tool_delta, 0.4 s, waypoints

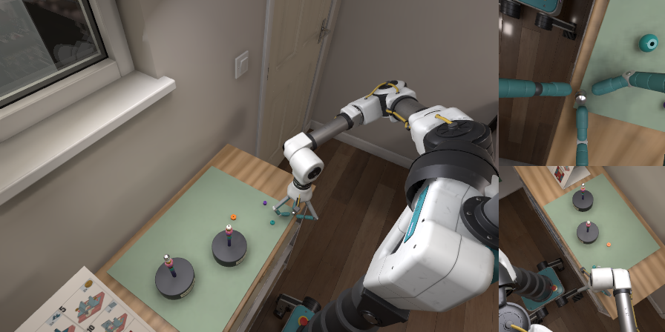R 199 910 560, 0 100 0, -71 0 71, 28, tips 0 -20 168, 18 10 168, -17 10 168. Camera 1763, 3 75 66, 100 -4 0

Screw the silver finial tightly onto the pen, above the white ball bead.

R500500500499500500490t500505500i497499500m505497500
